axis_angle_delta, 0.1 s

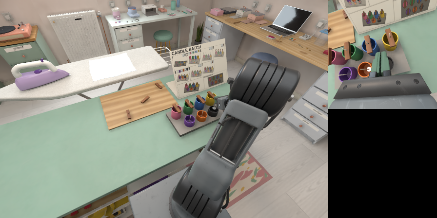R 392 -371 132, 80 -11 -60, -13 -99 0, 1. Base. Head -26 48. Camera 11 132 687, 60 -29 -74, -44 -90 0

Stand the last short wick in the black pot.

position: 0.1 0.0 -0.9; gripper: 0.0
base: 0.0 0.0 0.0
